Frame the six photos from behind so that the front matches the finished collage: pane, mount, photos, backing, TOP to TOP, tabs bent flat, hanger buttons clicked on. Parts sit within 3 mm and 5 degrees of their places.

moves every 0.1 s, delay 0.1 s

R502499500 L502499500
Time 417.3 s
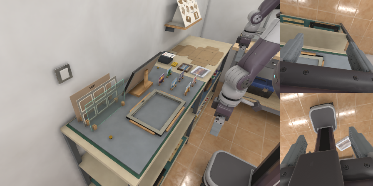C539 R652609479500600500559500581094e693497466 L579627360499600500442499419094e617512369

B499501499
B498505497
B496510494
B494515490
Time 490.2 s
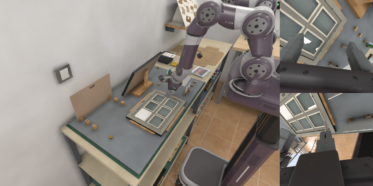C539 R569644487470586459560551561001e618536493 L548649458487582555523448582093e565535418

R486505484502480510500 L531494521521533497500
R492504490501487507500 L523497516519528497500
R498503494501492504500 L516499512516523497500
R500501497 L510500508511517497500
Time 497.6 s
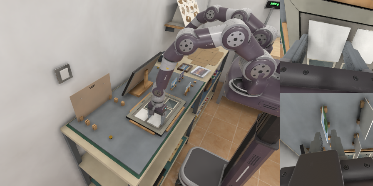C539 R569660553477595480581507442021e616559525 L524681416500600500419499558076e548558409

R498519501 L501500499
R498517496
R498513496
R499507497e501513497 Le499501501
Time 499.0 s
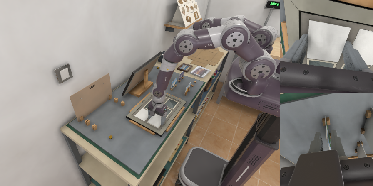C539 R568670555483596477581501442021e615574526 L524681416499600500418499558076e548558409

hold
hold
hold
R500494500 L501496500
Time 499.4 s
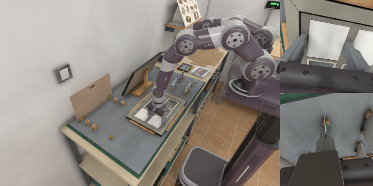C539 R568670554483596476581500442001e615575526 L524681416500600500418499558081e548559409

R500486500 L501489500
R500479501 L501484499
R501477500 L501483499
R501483499 L501487500
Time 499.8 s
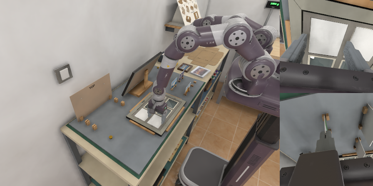C539 R568664555483596477581500442001e615570526 L524677416499600500418499558081e548555409

R501492499 L501494500
hold
R501499500
hold
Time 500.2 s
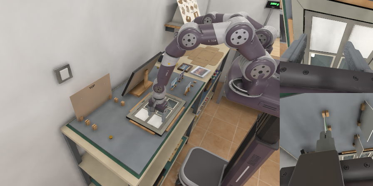C539 R568661555483596477581501442001e615566525 L524675416500600500418499558081e549552408

R501495498 L502496500500501501512
R501488494500498501500 L503490501
R501483487501493503500 L503487503501503503500
R501480478502488506500 L505486506502507505500
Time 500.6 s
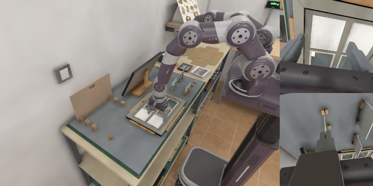C539 R567658553482596477583502444001e615564525 L525672417498600500419498559093e550550409

R500481466502482508500 L508484511502512509500
R500482456503476510500 L511482516503516513500
R500485447504470513500 L515480523504520517500
R499487441504466515500 L520479530505525519500
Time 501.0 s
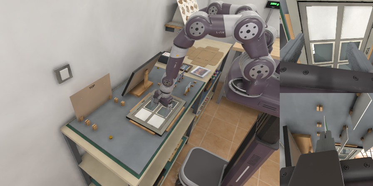C539 R567651537476594475594516471001e616550518 L528665423483598507434484573093e556543411

R499490438504464515500 L525479536505528517500
R499492438504464516500 L529480539506529511500
R498494439504464516500e499495486 L530482541508531506500e522491506
R498495440504463516500 L532484544511534503500
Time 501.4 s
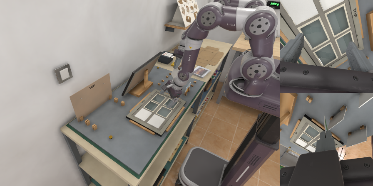C539 R565647508469589466586541530001e616539504 L541655441469591528481465592093e571535417

R498496444504464515500 L533486544515537502500
R498498450504467514500 L533489542519538500500
R498499460503472513500 L531491538522537499500
R498499470502477511500 L528493533523535498500
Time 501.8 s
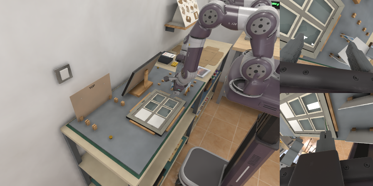C539 R564646488470586459556551565001e615538496 L554651457488581557525446581093e570535418

R498499480501483508500 L523495526521531497500
R499499489501489505500 L518497519518526496500
R500500495500494502500 L513498513514521496500
L509500509511516496500
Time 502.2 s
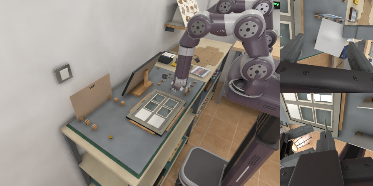C539 R563646481471584454534554577001e615540492 L563649468521561576550426546093e561544418

R501499499 L507504508507511497500
L508507511504506498500
L508508513
L507508512
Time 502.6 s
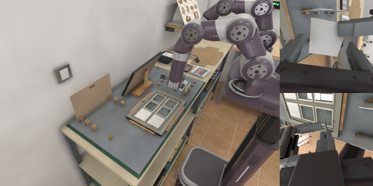C539 R563646481471584453534554577001e614540492 L566651472535553577552421531093e557552420

L504506509
hold
hold
L501499499
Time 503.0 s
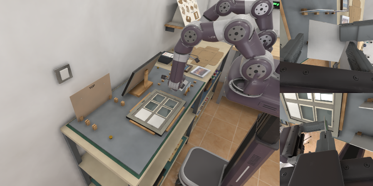C539 R563646481471584453534554577001e614540492 L567653476534553577552421531093e557555424

hold
L501499500500500501481
hold
L501499499500500500500
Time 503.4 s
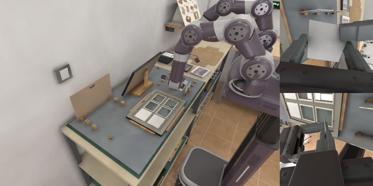C539 R563646481471584453534554577001e614540492 L567653476534553577553421531076e558554424

hold
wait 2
R501499500500500501540
R501499500500500501540
R501499500500500500540
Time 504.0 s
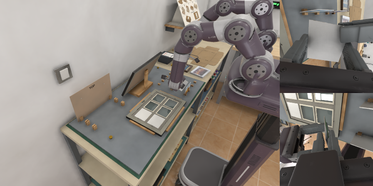C539 R563646481471583453533555577028e614540492 L567653475534553577553421532076e558554424

R501499500500500500522 L501499500
hold
hold
R503496502
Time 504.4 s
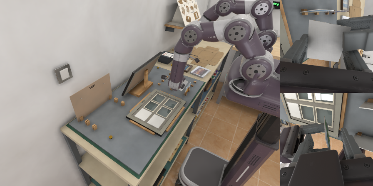C539 R563646481471583453533555577062e615540492 L567653475534553577552421531076e558554424

R506490507
R510486514500503499500 L501499499499499500500
R515485522499508497500 L500499498498496501500
R518488529498515495500 L497498497495492501500
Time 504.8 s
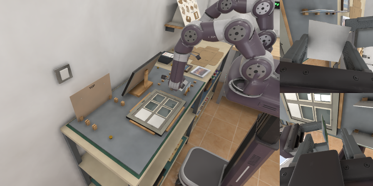C539 R566642485470584454537555575062e617537493 L567653475533554577552421533076e558554424

R520494532497521493500 L494499494492487502500
R522500535495527491500 L489499491488481502500
R523505538494533489500 L484500488484475501500
R523509539495537488500 L478502485480469500500
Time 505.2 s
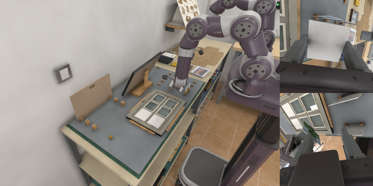C539 R574640500464585460566553554062e624533500 L563653472514566574543429555076e562548423

R523512537495538487500 L471505480477465499500
R522514534494538487500 L465507477477462497500
R520516532494539487500 L459510476479461497500
R518516529495538488500 L458511477483462496500
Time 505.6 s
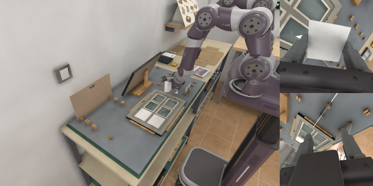C539 R584646516462588473591541503062e628533507 L549656464483586548502451587076e570539426

R515516524496535489500 L459512479489465496500
R512514517496530490500 L460515481492468493500
R509511512497525492500 L462518481492469486500e473519503
R506508507498518494500e496502503 L467519483491472482500e467521504
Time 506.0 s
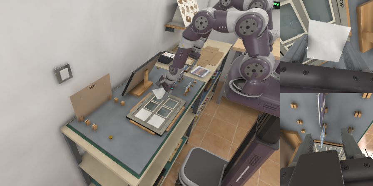C539 R590652526465592484586525456062e629536513 L532662456475594521454469583076e568543427

R503505503499511496500e496504501 L473519485491476482500
R501503500499506498500e497503500 L481517488492480485500
L488513492494484490500
R502499498 L494512495496489494500
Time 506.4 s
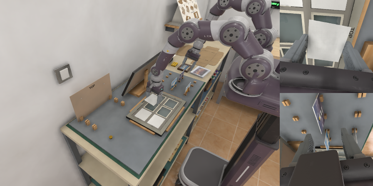C539 R591655528468594487580519443062e628537514 L521670451495600504423494564076e556553428

L497512497498495497500
L498510499
hold
hold
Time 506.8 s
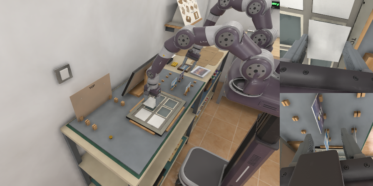C539 R591655527468594487580519443062e628537514 L519675450500600500419500558076e553560428

L501499499
hold
hold
R500503507499500497460 L502503500
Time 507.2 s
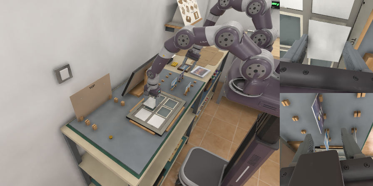C539 R591655527468594487580519443062e628537514 L519675450499600501419499559076e553560428

R500507515497500495500 L502508500
R500512523494501493500 L501511501
R500516528493501491500 L502511501
R500522520495500492500 L502508500
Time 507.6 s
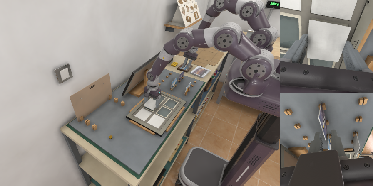C539 R591659535476595481581508441022e625541520 L520679450500600500419499559076e552563429

R499524509498500495500 L501505499
R498521500
R498516495500500499500
R499509496
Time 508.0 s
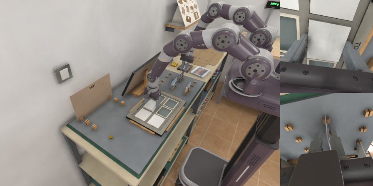C539 R590669539483596477581500441022e621552526 L520681450499600501419499559076e552565429

hold
hold
hold
R501499499500500500478 L501499499500500500505
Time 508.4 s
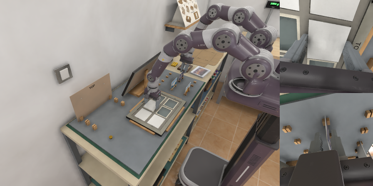C539 R590670539483596477581500441022e620554526 L520681450499600501419499559076e552565429

hold
hold
hold
hold
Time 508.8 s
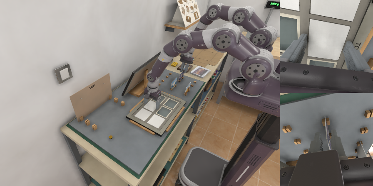C539 R590670539483596476581500441001e620554526 L520681450499600500419499559081e552565429

hold
R500494499501500501500 L501496499
R500486499 L500489499
R500480500 L500484499
